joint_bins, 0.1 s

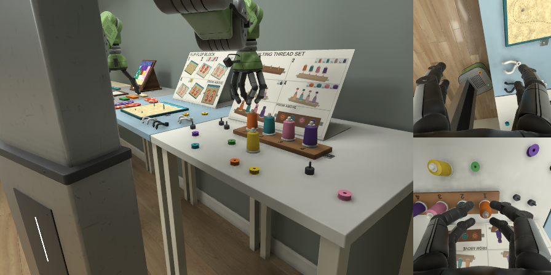R joints -18 -22 79 47 49 -133 -5, 464 -78 126, -1 -2 -100, 31 95 -2, 27, tips 19 -21 146, 18 22 146, -18 22 146, -18 -22 146. L joints 41 -28 77 61 125 141 -127, 361 442 136, 0 0 -100, 86 -52 0, 126, tips 18 74 147, 18 -74 147, -18 -74 147, -18 74 147. Torso joints 825. Base. Camera -327 -481 297, 77 56 -32, 58 -82 -5

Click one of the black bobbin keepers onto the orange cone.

119 142 119 119 123 136 132 56 128 128 128 128 128 128 128 128 128 128 128 128 128 128 128 128 128 128 128 255 128 128 128 128 128 128 128 128 128 128 128 128 128 128 128 128
